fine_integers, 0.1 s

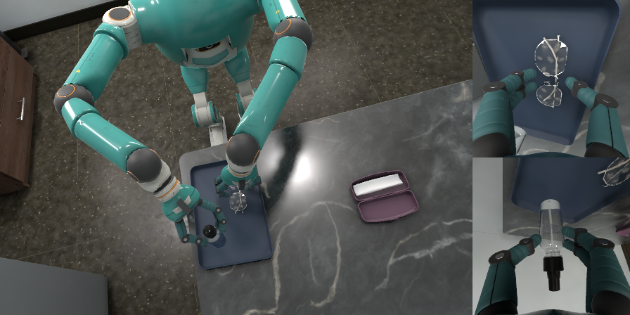R 783 -89 113, 57 37 -73, -53 85 1, 32, tips 0 -25 145, 12 24 146, -12 26 147. L 659 -9 32, -1 -20 -98, 5 98 -20, 45, tips 0 32 146, 12 -31 147, -12 -31 146. Camera 980 51 893, -43 -4 -90, 21 97 -15
78341,-8867,11321,-6665,23190,2684,3232,0,-2454,14526,1151,2419,14646,-1151,2558,14670,65879,-906,3169,-788,-31198,3178,4513,0,3153,14571,1152,-3066,14658,-1152,-3074,14638

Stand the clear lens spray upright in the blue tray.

78243,-8933,11126,-6665,23188,2684,1786,0,-1199,14140,1152,1475,14447,-1152,1289,14294,65879,-919,5149,-788,-31205,3189,4851,0,3571,14574,1151,-3458,14655,-1151,-3485,14633
